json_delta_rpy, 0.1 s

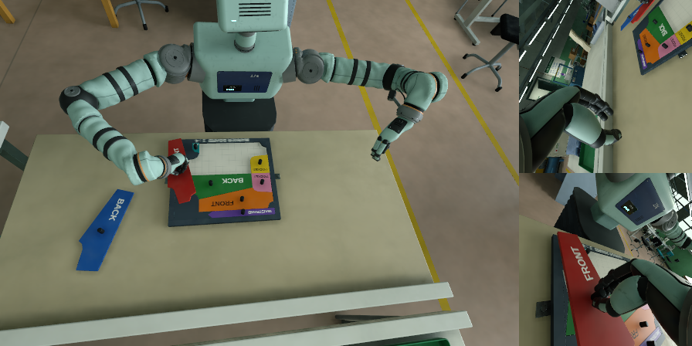R 423 -232 911, -3 3 -100, -69 73 4, 5, tips 13 29 104, 21 48 106, 6 45 105. L 494 366 1085, 28 9 -96, -56 83 -8, 24, tips 13 -21 104, 20 -58 106, 6 -58 105. Base. Camera 852 -103 1692, -46 15 -88, 12 99 11

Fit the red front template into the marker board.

{"right": {"position": {"x": -6.2, "y": 18.5, "z": -0.2}, "rotation": {"roll": -0.4, "pitch": 0.1, "yaw": 6.6}, "grip": 0.00}}
